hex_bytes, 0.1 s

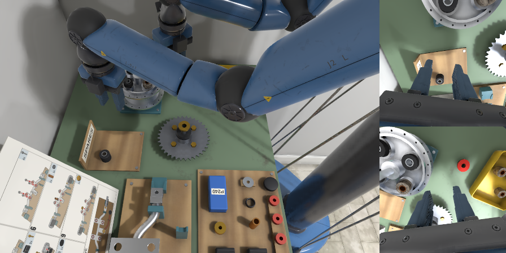R -28 526 572, 0 100 0, 82 0 57, 38. L -185 539 439, 0 100 0, 94 0 -34, 38. Base. Camera 676, 3 83 56, 100 -4 0

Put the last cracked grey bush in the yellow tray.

8376FE7FA80080080098870780288D7F57FD705986800800800
